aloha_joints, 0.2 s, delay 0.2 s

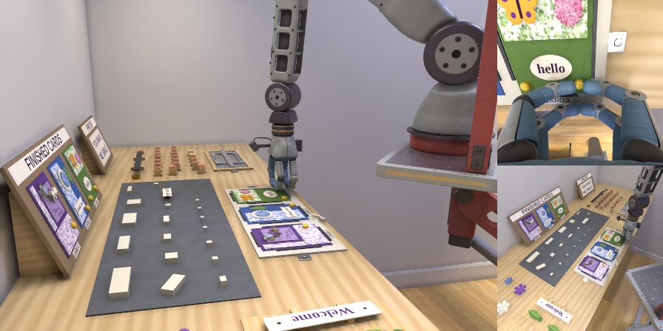R joints -2 46 130 -1 5 51, 640 13 4, -1 0 -100, 67 -74 0, 8, tips 18 -13 131, 18 11 131, -18 6 130, -18 -6 130. Torso joints 484. Base. Camera 142 1018 351, 50 -83 -24, -86 -52 0
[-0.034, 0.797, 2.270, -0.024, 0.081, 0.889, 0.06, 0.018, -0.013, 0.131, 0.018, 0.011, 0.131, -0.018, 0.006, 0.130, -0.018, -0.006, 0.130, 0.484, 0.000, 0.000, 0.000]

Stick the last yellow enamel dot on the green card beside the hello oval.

[-0.027, 0.813, 2.266, -0.025, 0.070, 0.883, 0.00, 0.018, -0.011, 0.130, 0.018, 0.009, 0.130, -0.018, 0.004, 0.129, -0.018, -0.005, 0.129, 0.484, 0.000, 0.000, 0.000]
